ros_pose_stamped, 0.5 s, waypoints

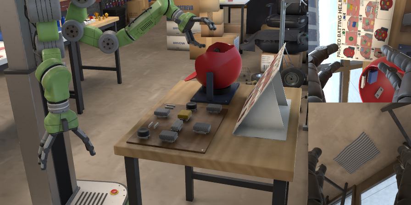R 260 -550 95, 0 0 -100, 78 63 0, 126, tips 18 -74 147, 18 74 147, -18 74 147, -18 -74 147. L 632 168 299, 78 -38 -49, -52 3 -85, 73, tips 18 44 147, 18 -45 147, -18 -44 146, -18 44 147. Base. Camera 729 -1446 629, -20 91 -36, 98 19 -6
right_pose: {position: {x: 0.2604, y: -0.5497, z: 0.0952}, orientation: {x: -0.431, y: -0.902, z: -0.001, w: 0.000}}
right_gripper: {position: 0.1261}
right_thumb: {thumb_x: 0.0184, thumb_y: -0.0738, thumb_z: 0.1467}
right_index: {index_x: 0.0184, index_y: 0.0737, index_z: 0.1467}
right_middle: {middle_x: -0.0184, middle_y: 0.0737, middle_z: 0.1467}
right_ring: {ring_x: -0.0184, ring_y: -0.0737, ring_z: 0.1467}
left_pose: {position: {x: 0.6323, y: 0.1676, z: 0.2987}, orientation: {x: -0.530, y: 0.682, z: -0.452, w: 0.222}}
left_gripper: {position: 0.0732}
left_thumb: {thumb_x: 0.0183, thumb_y: 0.0445, thumb_z: 0.1465}
left_index: {index_x: 0.0184, index_y: -0.0447, index_z: 0.1466}
left_middle: {middle_x: -0.0184, middle_y: -0.0440, middle_z: 0.1465}
left_ring: {ring_x: -0.0184, ring_y: 0.0439, ring_z: 0.1467}
base: {forward: 0.0000, left: 0.0000, turn_left: 0.000}

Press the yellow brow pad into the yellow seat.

right_pose: {position: {x: 0.2605, y: -0.5497, z: 0.0952}, orientation: {x: -0.431, y: -0.902, z: -0.001, w: 0.000}}
right_middle: {middle_x: -0.0184, middle_y: 0.0736, middle_z: 0.1467}
right_ring: {ring_x: -0.0184, ring_y: -0.0736, ring_z: 0.1467}
left_pose: {position: {x: 0.6057, y: 0.0759, z: 0.2449}, orientation: {x: -0.329, y: 0.836, z: -0.336, w: 0.283}}
left_gripper: {position: 0.0726}
left_thumb: {thumb_x: 0.0182, thumb_y: 0.0446, thumb_z: 0.1465}
left_index: {index_x: 0.0184, index_y: -0.0446, index_z: 0.1466}
left_middle: {middle_x: -0.0184, middle_y: -0.0443, middle_z: 0.1465}
left_ring: {ring_x: -0.0184, ring_y: 0.0442, ring_z: 0.1467}
base: {forward: -0.0001, left: 0.0000, turn_left: 0.000}
